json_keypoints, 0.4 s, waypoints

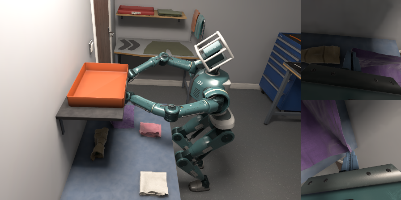R 740 -88 121, 69 8 -72, 73 -8 68, 2. L 741 169 120, 71 -5 -70, -14 -99 -7, 3. Base. Camera 528 1342 1028, -5 -83 -56, -100 2 6
{"right": {"points": [657.5, -97.7, 208.1, 731.7, -87.5, 113.8, 747.7, -89.3, 128.7]}, "left": {"points": [655.8, 175.1, 204.0, 739.9, 157.7, 119.3, 743.0, 180.5, 120.9]}, "base": [0.0, 0.0, 0.000]}

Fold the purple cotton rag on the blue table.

{"right": {"points": [688.3, -97.6, 187.3, 762.2, -87.4, 92.8, 777.1, -89.1, 106.4]}, "left": {"points": [688.1, 176.3, 185.0, 769.1, 156.8, 97.7, 772.5, 182.6, 98.9]}, "base": [0.1, 0.1, 0.000]}
